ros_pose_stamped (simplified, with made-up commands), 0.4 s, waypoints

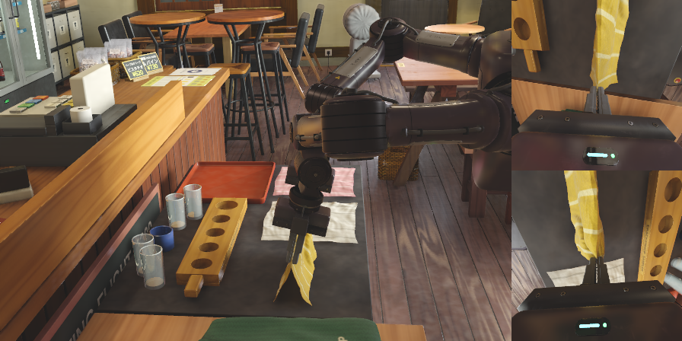R 522 -40 117, 21 4 -98, 96 18 22, 2. L 481 179 115, 21 3 -98, -96 -18 -22, 2. Base. Camera 138 1267 744, 33 -87 -35, -94 -34 -5
right_pose: {position: {x: 0.5222, y: -0.0404, z: 0.1165}, orientation: {x: 0.634, y: 0.766, z: 0.084, w: 0.071}}
right_gripper: {position: 0.0020}
left_pose: {position: {x: 0.4805, y: 0.1787, z: 0.1150}, orientation: {x: -0.766, y: 0.634, z: -0.072, w: 0.081}}
left_gripper: {position: 0.0020}
base: {forward: 0.0000, left: 0.0000, turn_left: 0.000}

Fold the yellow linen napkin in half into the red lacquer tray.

right_pose: {position: {x: 0.5401, y: -0.0376, z: 0.1746}, orientation: {x: 0.626, y: 0.756, z: 0.147, w: 0.122}}
right_gripper: {position: 0.0000}
left_pose: {position: {x: 0.4982, y: 0.1821, z: 0.1729}, orientation: {x: -0.756, y: 0.626, z: -0.121, w: 0.145}}
left_gripper: {position: 0.0000}
